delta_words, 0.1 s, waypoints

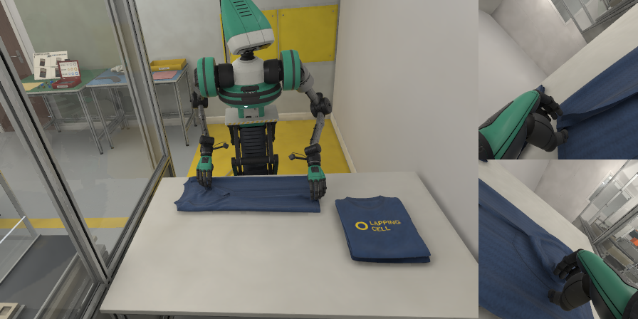R -232 947 1310, -1 97 -23, -9 -23 -97, 29, tips 15 25 125, 21 69 126, 4 69 126, -13 69 121, -27 71 110. L 261 946 1156, -2 93 -36, 7 36 93, 28, tips 15 -26 124, 21 -68 125, 4 -68 125, -13 -69 122, -27 -70 109. Base. Camera 977, -4 53 85, 100 8 0

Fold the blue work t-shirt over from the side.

R right 1 away 9 tipaway 3t500500500i500500500m500500500r500499500l500500500 L away 6 tipaway 3 open 2t500501500i500499500m500499500r500500500l500500500 B500500500
